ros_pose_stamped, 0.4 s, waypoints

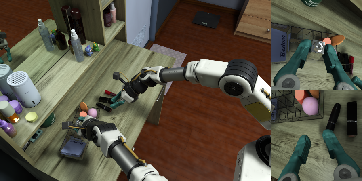R 677 -144 77, 59 44 -68, 43 -88 -19, 20. L 729 19 120, 75 -24 -62, -1 -94 35, 18. Camera 389 295 815, 25 -57 -78, -91 -42 1
right_pose: {position: {x: 0.6769, y: -0.1435, z: 0.0774}, orientation: {x: -0.900, y: -0.170, z: -0.362, w: 0.175}}
right_gripper: {position: 0.0201}
left_pose: {position: {x: 0.7294, y: 0.0190, z: 0.1197}, orientation: {x: 0.896, y: 0.070, z: 0.406, w: 0.165}}
left_gripper: {position: 0.0182}

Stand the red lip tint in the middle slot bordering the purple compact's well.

right_pose: {position: {x: 0.6862, y: -0.1941, z: 0.0641}, orientation: {x: -0.948, y: -0.065, z: -0.306, w: 0.065}}
left_pose: {position: {x: 0.7412, y: 0.0082, z: 0.1205}, orientation: {x: 0.880, y: 0.084, z: 0.467, w: 0.024}}
left_gripper: {position: 0.0146}
